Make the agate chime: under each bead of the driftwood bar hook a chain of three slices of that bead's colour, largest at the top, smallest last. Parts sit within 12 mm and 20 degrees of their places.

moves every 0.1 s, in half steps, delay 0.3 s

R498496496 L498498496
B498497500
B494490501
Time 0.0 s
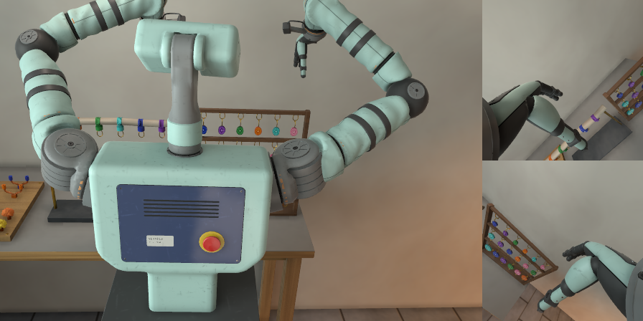C528 R543582547500600500496500600081t513490603i518589604m503590605e596579490 L448584561500600500505500400081t513510603i518411604m503411605e387568505

B489481502
B483473502
B478464502
B473457503
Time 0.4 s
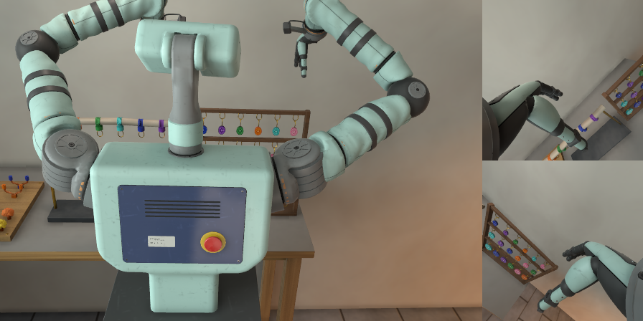C528 R544582547500600500495500600081t513490603i518589604m503590605e598579489 L449585560501600500505500400081t513510603i518411604m503411605e388568504

B470452504
B468448504
B467445504
B467445504
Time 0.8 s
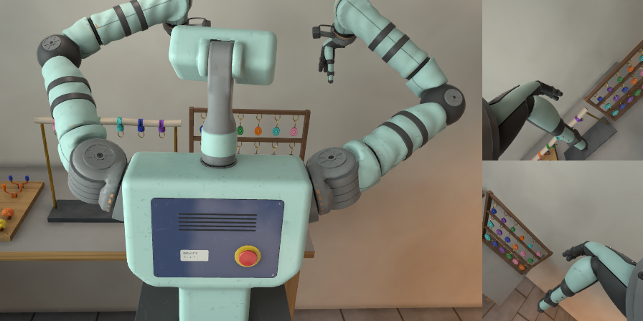C528 R562582537500600500495500600081t513490603i518589604m503590605e613579480 L467584549500600500505500400081t513510603i518411604m503411605e404567495

B467446504
B468448504
B471453504
B475459503
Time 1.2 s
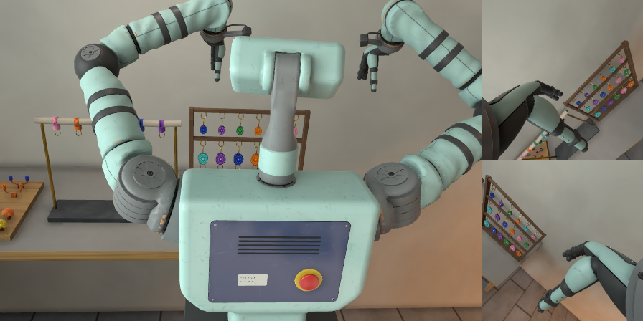C528 R586582524500600500493500600081t513490603i518589604m503590605e637579469 L490584536500600500507500400081t513510603i518411604m503411605e427568480

B479466503
B484475502
B490483501
hold
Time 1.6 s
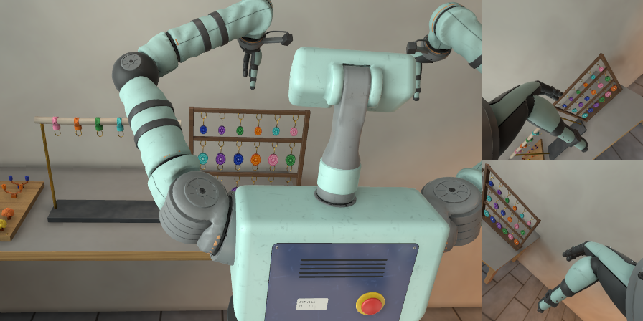C528 R607582513499600500492500600081t513490603i518589604m503590605e658579459 L511584524500600500508500400081t513510603i518411604m503411605e449568468

hold
hold
hold
hold
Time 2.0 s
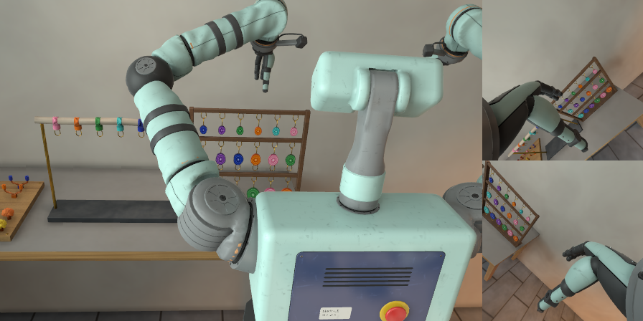C528 R613582511500600500492500600081t513490603i518589604m503590605e666579456 L517584521500600500508500400081t513510603i518411604m503411605e456568463

hold
hold
R499498498
hold
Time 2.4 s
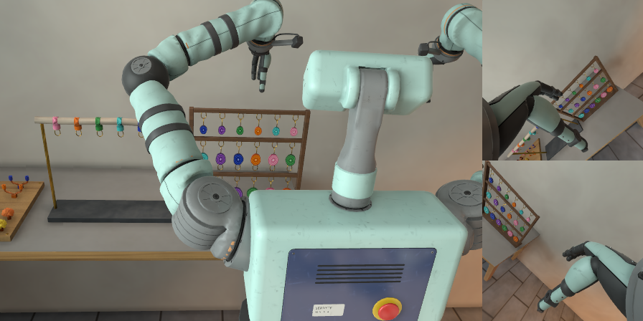C528 R611582511500600500492500600081t513490603i518589604m503590605e666579455 L515585522500600500508500400081t513510603i518411604m503411605e457567463

L494498501
L496498497
R502502499
R510510502
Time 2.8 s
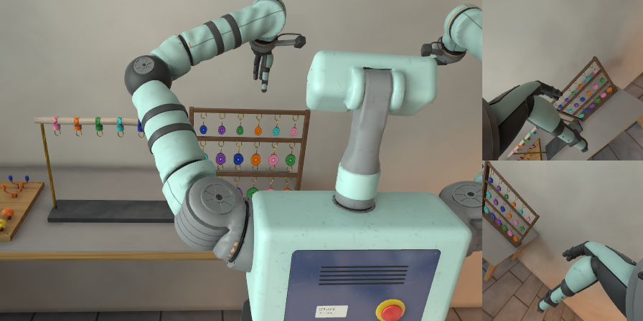C528 R612582511500600500492500600081t513490603i518589604m503590605e666579455 L516584521500600500508500400081t513510603i518411604m503411605e457568463

R518524505
R526540507
R540558500
R551576490
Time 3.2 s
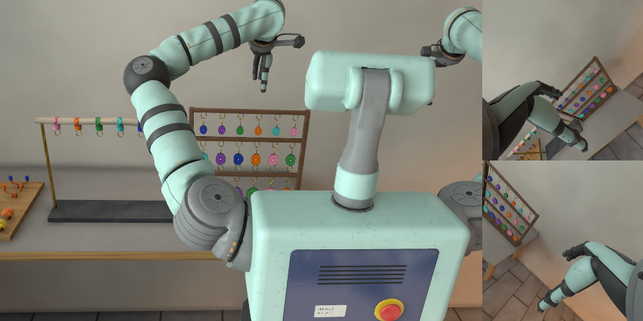C528 R613584512500600500492500600081t513490603i518589604m503590605e667580455 L516584521500600500508500400081t513510603i518411604m503411605e457567463

R554580478
R552574470
R541558471
R529540477
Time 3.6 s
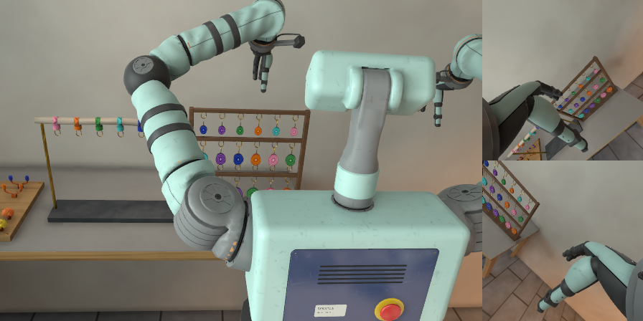C528 R623600512500600500492500600081t513490603i518589604m503590605e674586445 L516585522500600500508500400081t513510603i518411604m503411605e457568463

R514520487
hold
hold
hold
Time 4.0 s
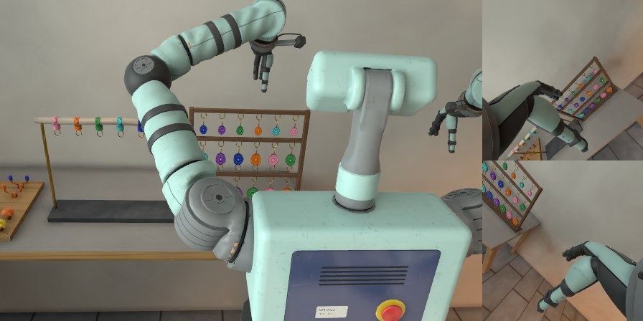C528 R631612507500600500492500600081t513490603i518589604m503590605e678584427 L516584521500600500508500400081t513510603i518411604m503411605e457568463

hold
hold
hold
R497494495
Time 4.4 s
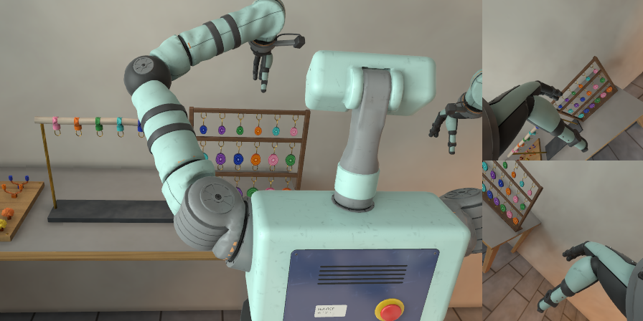C528 R631612507500600500492500600081t513490603i518589604m503590605e678583426 L516585522500600500508500400081t513510603i518411604m503411605e457568463

R497494495
hold
hold
hold
